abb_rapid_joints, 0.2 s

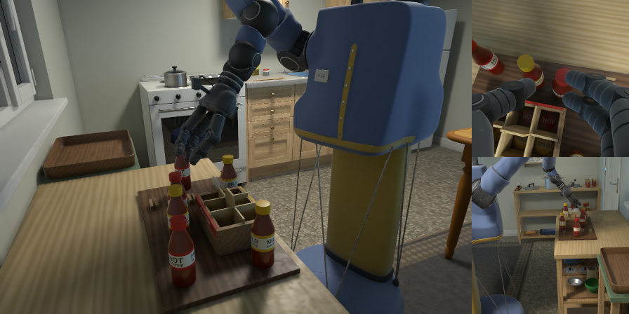R joints 134 7 -128 122 -56 -14 -60, 759 30 198, 63 -2 -78, -15 -98 -10, 35, tips 0 -30 177, 15 28 178, -15 28 178. Torso joints 588. Base. Camera 1108 639 443, -58 -74 -35, -78 63 -3
MoveAbsJ [133.9,6.5,-127.7,121.7,-56.3,-14.1,-60.4], vmax, fine, tool0;
g_MoveTo 34.8;
Set_thumb [0.0,-29.7,176.5];
Set_index [15.2,27.6,177.6];
Set_middle [-15.2,27.6,177.6];
Set_torso [588.1];
Set_base [0.0,0.0,0.0];

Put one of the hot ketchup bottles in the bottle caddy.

MoveAbsJ [132.5,11.4,-127.0,123.7,-54.2,-19.5,-71.9], vmax, fine, tool0;
g_MoveTo 34.7;
Set_thumb [0.0,-29.8,176.5];
Set_index [15.2,27.2,177.5];
Set_middle [-15.2,27.2,177.5];
Set_base [0.0,0.1,0.0];
